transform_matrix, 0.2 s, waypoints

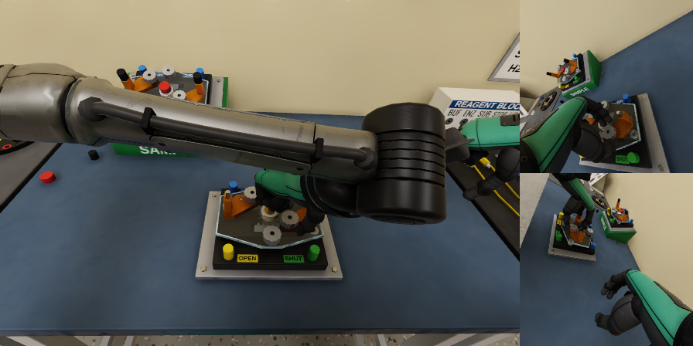R 359 -406 107, 0 1 -100, 77 64 1, 33, tips 15 23 124, 23 71 125, 7 71 125, -10 40 66, -21 39 60. L 380 -147 81, 2 0 -100, -98 -18 -2, 31, tips 15 -24 124, 23 -70 125, 6 -70 125, -10 -41 61, -21 -40 57. Base. Head -16 32. Camera 176 -25 379, 69 -23 -69, -26 -96 6
right matrix: -0.643 0.766 -0.001 0.359 0.766 0.643 0.011 -0.406 0.009 0.006 -1.000 0.107; gripper: 0.033; thumb: 0.015 0.023 0.124; index: 0.023 0.071 0.125; middle: 0.007 0.071 0.125; ring: -0.010 0.040 0.066; little: -0.021 0.039 0.060
left matrix: 0.177 -0.984 0.023 0.380 -0.984 -0.177 0.001 -0.147 0.003 -0.023 -1.000 0.081; gripper: 0.031; thumb: 0.015 -0.024 0.124; index: 0.023 -0.070 0.125; middle: 0.006 -0.070 0.125; ring: -0.010 -0.041 0.061; little: -0.021 -0.040 0.057
base: 0.000 0.000 0.000
head: -0.273 0.558

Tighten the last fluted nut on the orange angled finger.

right matrix: -0.643 0.766 -0.001 0.359 0.766 0.643 0.011 -0.406 0.009 0.007 -1.000 0.107; index: 0.023 0.070 0.125
left matrix: 0.594 -0.805 0.020 0.379 -0.805 -0.593 0.020 -0.147 -0.004 -0.028 -1.000 0.078; gripper: 0.030; middle: 0.006 -0.070 0.126; ring: -0.010 -0.039 0.064; little: -0.021 -0.039 0.059
head: -0.275 0.556
